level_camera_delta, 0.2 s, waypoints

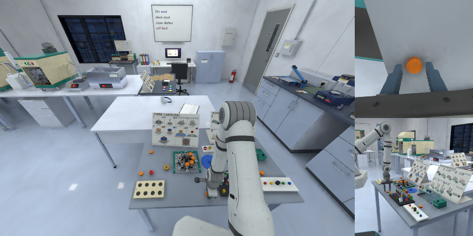R 196 829 312, 0 100 0, 5 0 100, 40. Base. Camera 857, 0 60 80, 100 0 0

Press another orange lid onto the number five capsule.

R500508501 B500500500
